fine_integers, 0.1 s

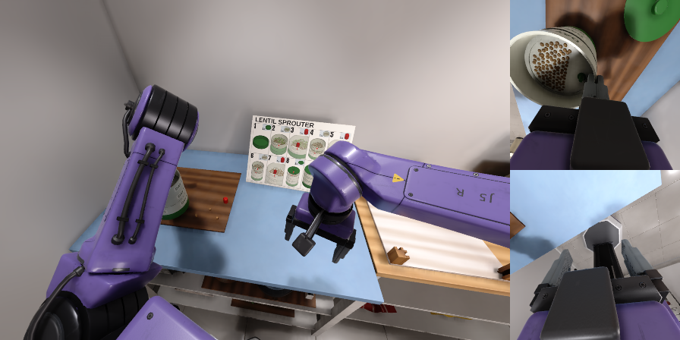R 358 23 239, 0 0 -100, 0 -100 0, 94. L 441 590 155, 0 0 -100, 89 46 0, 4. Base. Camera 124 39 631, 66 35 -67, 47 -88 0
35792,2261,23870,31416,-2,-4,9400,44114,58960,15469,-16295,-26840,-72,395,0,0,0

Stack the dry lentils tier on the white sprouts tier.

35795,2267,23869,31415,-1,-3,9400,44120,58970,15346,-16317,-26876,-183,1595,24,-1,1
